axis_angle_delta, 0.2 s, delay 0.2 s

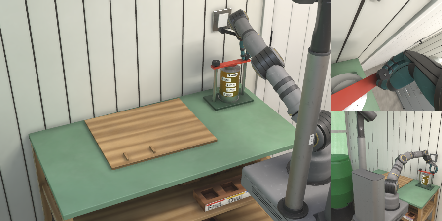R 634 -109 193, 0 1 -100, 44 -90 -1, 24, tips 12 20 104, 18 57 105, 3 56 105. Base. Camera -918 964 1096, 77 -36 -53, -42 -91 -1

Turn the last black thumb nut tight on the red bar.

position: 0.0 0.1 0.0; rotation: -0.04 0.01 -1.00 14.0; gripper: 0.8; thumb: 0.2 1.3 -0.4; index: -0.1 -1.0 -0.3; middle: 0.0 -0.4 -0.1
base: 0.0 0.0 0.0
